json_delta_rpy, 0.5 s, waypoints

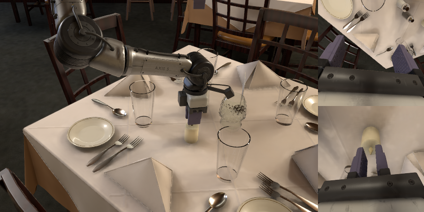R 423 -398 851, -1 0 -100, 18 -98 0, 20. L 447 -56 1109, 0 0 -100, 0 -100 0, 94. Camera 340 -1158 1429, -2 82 -58, 100 3 0

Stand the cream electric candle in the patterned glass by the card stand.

{"right": {"position": {"x": 0.7, "y": 0.3, "z": -16.4}, "rotation": {"roll": -0.5, "pitch": -0.2, "yaw": 0.0}, "grip": 0.13}, "left": {"position": {"x": 0.2, "y": -0.1, "z": 0.1}}}
